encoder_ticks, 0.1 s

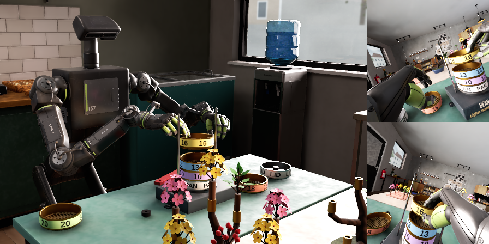R joints 42 8 -51 110 -16 -65 67, 558 65 204, 63 41 -66, 74 -8 67, 4, tips 15 35 124, 24 57 125, 7 52 124, -10 43 56, -22 42 51. L joints 7 53 -6 121 38 -33 38, 526 258 163, 58 -39 -71, -77 0 -64, 27, tips 15 -26 125, 24 -67 125, 6 -68 126, -10 -40 66, -21 -39 60. Torso joints 312. Base. Camera 1674 -883 587, -75 63 -22, 64 77 1
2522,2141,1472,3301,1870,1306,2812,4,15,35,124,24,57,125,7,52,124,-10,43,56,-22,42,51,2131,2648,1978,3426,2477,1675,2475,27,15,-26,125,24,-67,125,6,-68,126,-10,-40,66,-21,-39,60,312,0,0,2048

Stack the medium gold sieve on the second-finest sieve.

2524,2141,1474,3281,1867,1325,2818,0,16,47,120,23,51,123,6,47,122,-11,43,56,-21,41,51,2131,2648,1979,3426,2477,1675,2475,27,15,-26,125,24,-67,125,6,-68,126,-10,-40,66,-21,-39,60,312,0,0,2048
